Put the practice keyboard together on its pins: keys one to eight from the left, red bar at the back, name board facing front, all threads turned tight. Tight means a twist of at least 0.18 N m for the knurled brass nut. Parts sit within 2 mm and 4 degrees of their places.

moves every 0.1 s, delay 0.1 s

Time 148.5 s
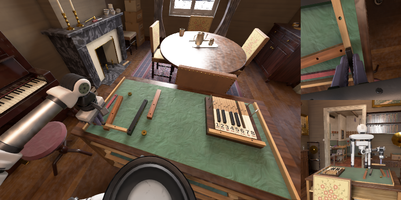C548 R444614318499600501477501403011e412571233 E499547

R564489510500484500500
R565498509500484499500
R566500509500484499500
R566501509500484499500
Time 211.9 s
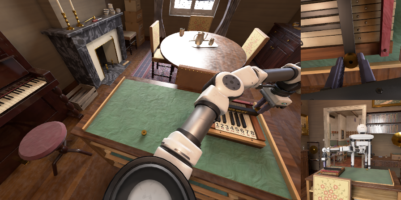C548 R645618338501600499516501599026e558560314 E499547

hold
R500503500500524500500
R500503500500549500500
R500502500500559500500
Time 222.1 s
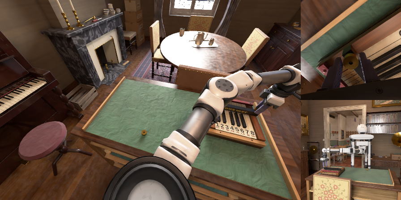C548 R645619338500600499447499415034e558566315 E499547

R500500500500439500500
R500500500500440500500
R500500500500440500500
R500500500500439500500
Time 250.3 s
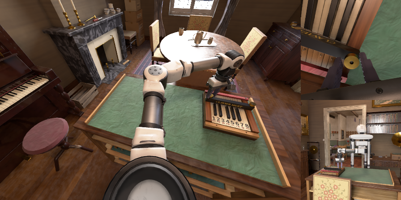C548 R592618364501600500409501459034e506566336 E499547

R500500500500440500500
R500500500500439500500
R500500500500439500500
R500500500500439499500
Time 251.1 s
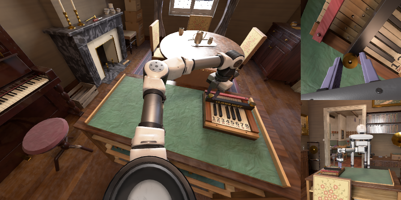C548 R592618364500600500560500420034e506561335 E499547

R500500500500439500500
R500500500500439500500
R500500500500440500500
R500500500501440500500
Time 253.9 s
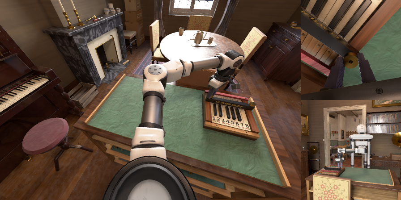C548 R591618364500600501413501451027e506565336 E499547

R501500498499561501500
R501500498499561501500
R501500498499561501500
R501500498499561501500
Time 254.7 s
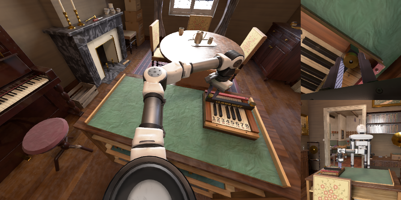C548 R592618364501600500449500586036e506568336 E499547

hold
hold
hold
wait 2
R500500500500475500500
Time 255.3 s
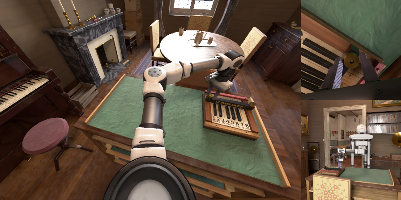C548 R592618364501600500450500587034e506568336 E499547

R500500500500450500500
R500500500500440500500e501500500
R500500500500440500500
R500500500500440500500
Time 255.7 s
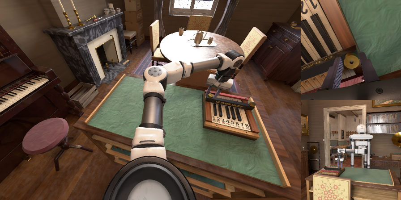C548 R592618364500600500406500535034e506568336 E499547

R500500500500439500500
R500500500500439499500
R500500500500439499500
R500500500500439500500
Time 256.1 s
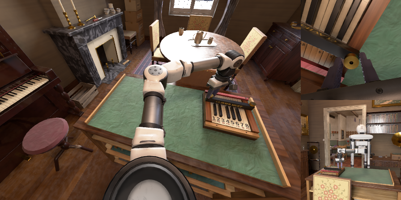C548 R592618364501600500414501449034e506566336 E499547

R500500500500439500500
R500500500500440500500
R500500500500440500500
R500500500501439500500
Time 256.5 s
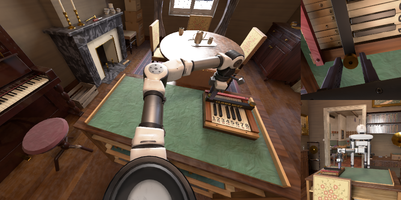C548 R592618364500600500486500401034e506564335 E499547

R500500500501439500500
R500500500500439500500
R500500500500439500500
R500500500500440500500
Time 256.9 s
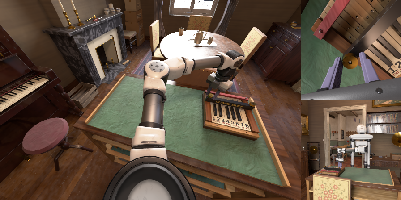C548 R592618364500600500569500427034e506562335 E499547

R500499500501440499500
R500500500501439500500
R499500500500439500500e500496499
R500500500500440500500
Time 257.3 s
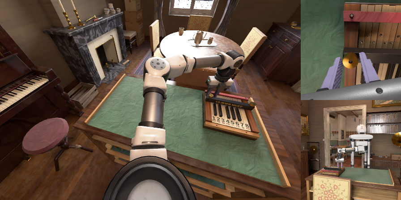C548 R592618364500600500600500508034e506558334 E499547

R500500500500444500485
R500500500500464500500
R500500500500486500500
hold
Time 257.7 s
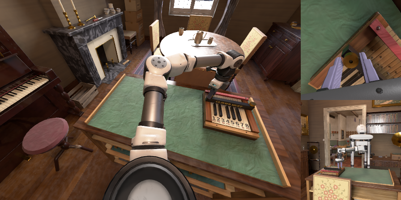C548 R592618364500600500574500567030e507556334 E499547

hold
hold
R500500500500504500500
R500500500500525500490
R500500500500548500500
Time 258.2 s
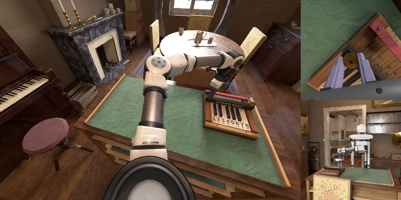C548 R592618364500600500575500566027e507556334 E499547

R500500500500559500500
R500500500500560500500
R500500500500560500500
R500500500500561500500
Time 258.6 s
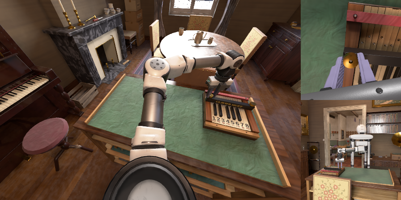C548 R592618364500600500600500494027e506559334 E499547

R501500500500561500500
R501500500500561501500
R501500500500561501500
R501500500500561500500
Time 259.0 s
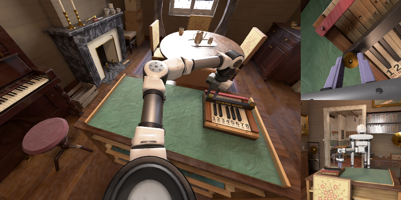C548 R592618364500600500558500418027e506562335 E499547

R501500499499561500500
R501500499499561500500
R501500499499561500500
R501500499499560500500
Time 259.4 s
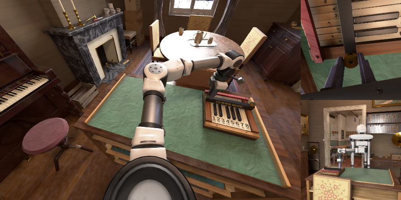C548 R591618364500600500472500404027e506564335 E499547

R501500499499560500500
R501500498499561501500
R501500498499561501500
R501500498499561501500
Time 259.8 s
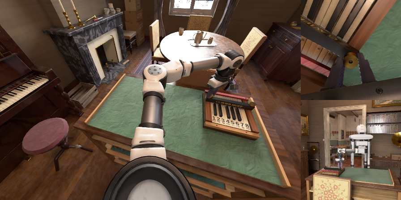C548 R591618364501600500408501461027e506566336 E499547

R501500498499561501500
R501500498499561501500
R501500498500561500500
R501500498500557500510
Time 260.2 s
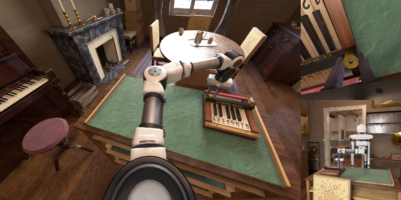C548 R592618364500600500412500548027e506568336 E499547

R500500498500536501507
R500500498500514501500
hold
hold
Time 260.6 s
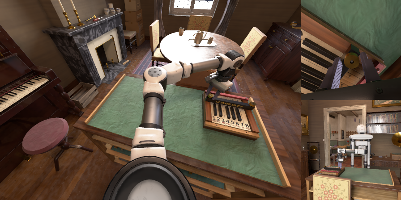C548 R592618364500600500450500587037e506568336 E499547

hold
hold
hold
R500500501500476500500
R500500500500451499500
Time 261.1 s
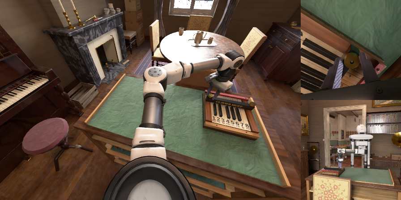C548 R592618364500600500447500585034e506568336 E499547

R500500500500441499500
R500500500500441500500e500500500
R500500500500441500500
R501500500500441500500
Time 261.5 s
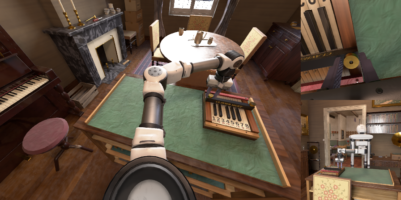C548 R592618364500600500401500516034e506568336 E499547

R500500500500441500500
R500500500500440500500
R500500500500440500500
R500500500501441500500
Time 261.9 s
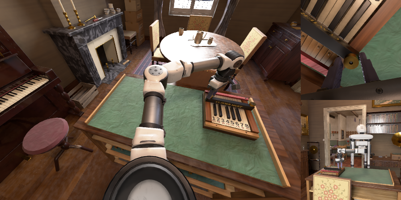C548 R592618364500600500425500434034e506567336 E499547

R500500500501441500500
R500500500500441499500
R500500500500441499500
R499500500500441500500
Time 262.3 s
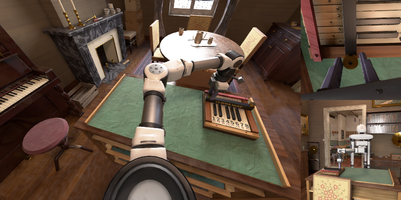C548 R592618364501600500502500400034e506564335 E499547

R500500500500441500500
R500500500501440500500
R500500500501440500500
R500500500500441500500
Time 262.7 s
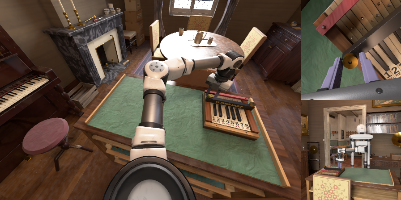C548 R592618364500600500578500438034e506562335 E499547

R500500500500441500500
R500500500500441500500
R500500500500441500500
R500499500501445500486
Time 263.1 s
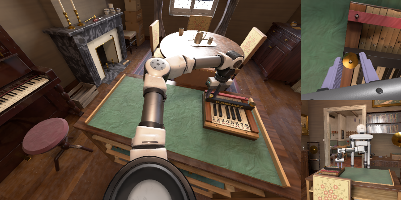C548 R592618364500600500598500520034e506559334 E499547

R500500500501465500500
R500500500500487500500
hold
hold
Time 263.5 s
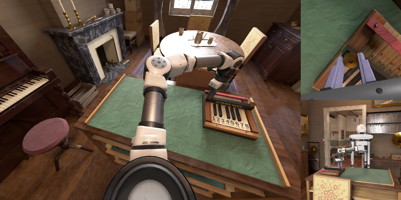C548 R592618364500600500581500558027e507557334 E499547

R500500500500500500500
R500500500500503500491
R500500500500522500500
R500500500500543500500
R500500500500553500500
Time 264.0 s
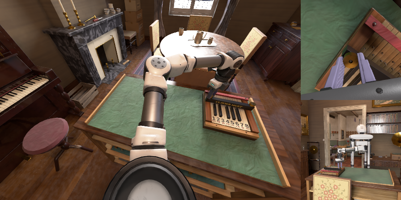C548 R592618364500600500588500547027e506557334 E499547

R500500500500555500500e498510502
R500500500500555500500
R500500500500555500500
R501500500500554501500
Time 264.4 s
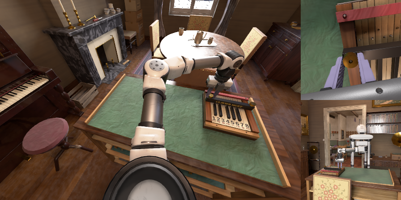C548 R592618364501600500596500470027e506560335 E499547

R501500500500554501500
R501500500500555500500
R501500500499555500500
R502500500499555500500
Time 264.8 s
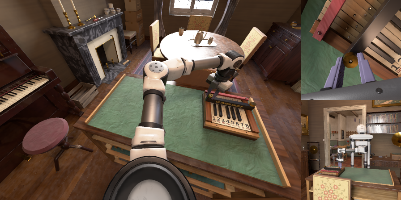C548 R591618364500600500545500411027e506563335 E499547

R502500499499555500500
R502500499500555500500
R502500499500555500500
R502500499499555500500
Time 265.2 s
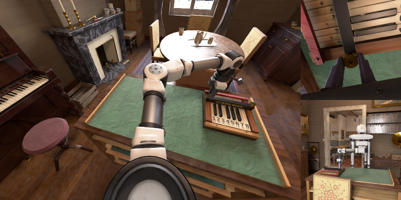C548 R591618364500600500467500406027e506565335 E499547

R502500498499555500500
R502500498499555500500
R501500498499555500500
R501500498499554500500
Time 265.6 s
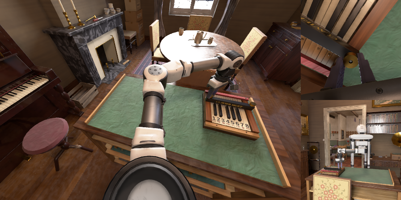C548 R591618364500600501409501459027e506566336 E499547

R501500498499551501500
R501500498499540501500
R501500499500528500500
R501500499500517500500
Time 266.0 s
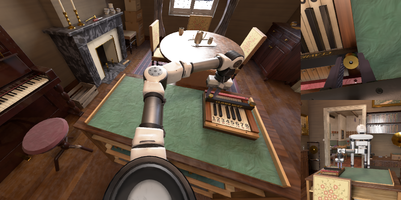C548 R591618364500600500404500527028e506568336 E499547

R501500499500509500500
R501500500500504500500
hold
hold
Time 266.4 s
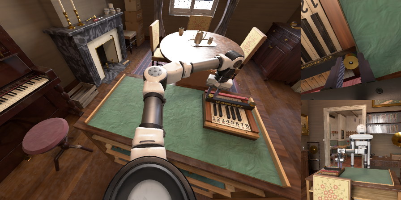C548 R591618364500600500410500543027e506568336 E499547

R501500500500510500500
R501500500500519500500
R501500499500518500500
R501500499500511500500
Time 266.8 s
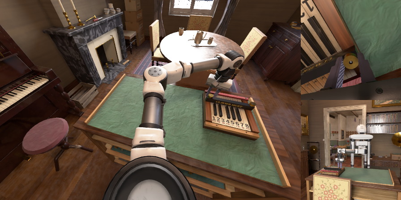C548 R591618364500600500416500554027e506568336 E499547

hold
R501500499500502500500
hold
hold
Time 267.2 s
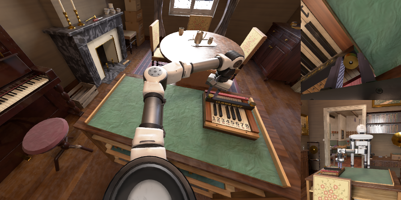C548 R591618364500600500421500562027e506568336 E499547

R501500499500501500510
R501500499500501500507
hold
hold
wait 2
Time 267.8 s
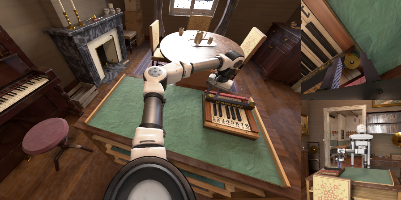C548 R592618364500600500422500562034e506568336 E499547

hold
hold
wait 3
R500494500
R500485499500500500540
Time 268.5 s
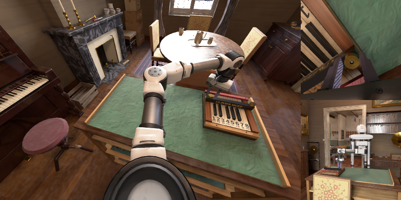C548 R592618364500600500422500562034e506568336 E499547

R497468496500500500540
R493453491500500500540
R486445482500500500540e487476496
R480448473500500500540
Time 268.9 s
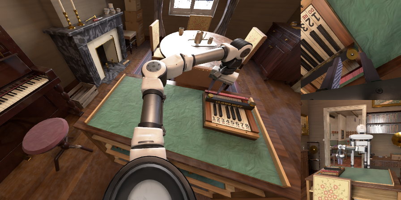C548 R590603361500600501422500562044e505562335 E499547

R475462468500500500540
R473478465500500500540
R476491469499500501530
R482498476
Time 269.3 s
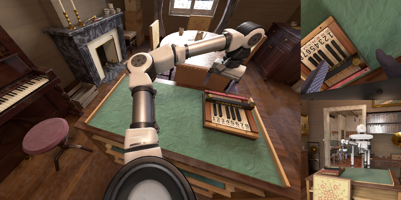C548 R579589347500600502422499563101e494554333 E499547

R490501485
R495501493
R498500497
R499500499
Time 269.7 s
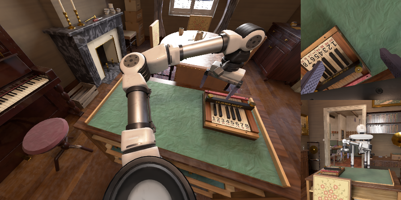C548 R575589342500600501422499562110e489554332 E499547

hold
hold
hold
hold
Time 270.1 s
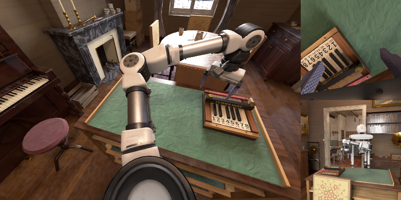C548 R575589342499600501422499562110e488554332 E499547

hold
hold
hold
hold
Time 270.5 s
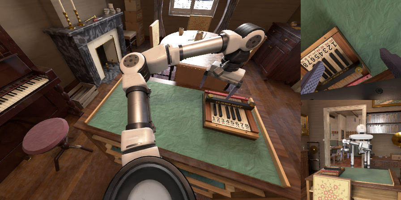C548 R575589342499600501422499562110e488554332 E499547

done
